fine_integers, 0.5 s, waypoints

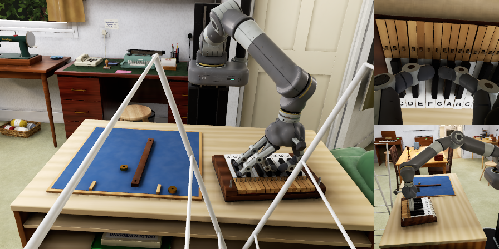R 744 198 55, 0 -3 -100, 15 -99 3, 5, tips 0 -16 158, 30 126 155, 0 12 160, -30 122 159. Base. Camera 1553 -66 570, -91 -3 -42, -4 100 3
74375,19829,5541,31048,2305,-37,465,0,-1553,15849,3034,12582,15523,0,1242,16004,-3034,12247,15908,0,0,0

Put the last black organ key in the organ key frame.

74374,19840,5545,31058,2313,-42,2247,0,-2468,15853,3034,12591,15513,0,2189,16006,-3034,12221,15931,-5,-1,0
